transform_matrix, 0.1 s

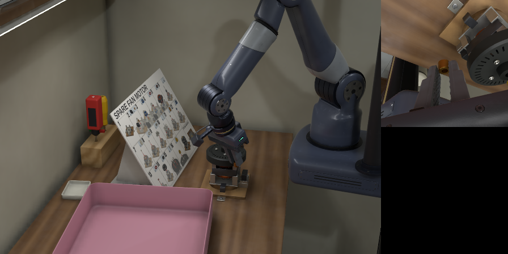R 306 207 144, -19 -36 -92, 89 -46 0, 15. Base. Camera -75 1651 912, 31 -86 -41, -94 -34 0
matrix: 0.423 0.887 -0.185 0.306 0.812 -0.462 -0.357 0.207 -0.402 0.000 -0.916 0.144; gripper: 0.015
base: 0.000 0.000 0.000

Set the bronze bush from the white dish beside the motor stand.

matrix: 0.504 0.833 -0.228 0.263 0.764 -0.553 -0.332 0.213 -0.403 -0.007 -0.915 0.114; gripper: 0.000
